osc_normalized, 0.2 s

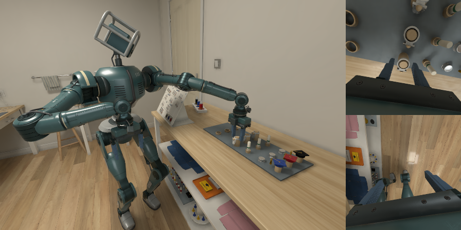R 379 -173 108, 0 0 -100, 0 -100 0, 110. L 625 339 65, 0 0 -100, 94 -33 0, 47. Base. Camera 953 -422 484, -70 63 -34, 68 73 -5

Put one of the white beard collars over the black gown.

[0.000, 0.000, 0.000, 0.000, 0.000, 0.000, -1.00, 0.000, 0.000, 0.000, 0.000, 0.000, 0.000, 0.51, 0.000, 0.000, 0.000]
